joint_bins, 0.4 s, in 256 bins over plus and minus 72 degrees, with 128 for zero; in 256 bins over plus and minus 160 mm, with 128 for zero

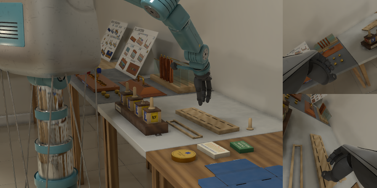R joints -37 74 -2 97 75 -14 -10, 316 -485 116, 1 0 -100, 98 22 0, 32, tips 15 23 124, 21 70 125, 4 71 125. L joints -18 72 -11 130 43 -38 32, 338 285 217, 0 -15 -99, -94 34 -5, 12, tips 15 -33 124, 21 -60 126, 4 -61 125. Torso joints 438. Base. Camera -1142 -1380 553, 75 61 -23, 63 -78 -3

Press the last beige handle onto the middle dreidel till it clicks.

166 90 138 108 69 89 178 86 128 128 128 128 128 128 128 128 128 129 128 127 128 128 128 128 32 128 128 128 128 128 128 128 128 128 128 128 128 128
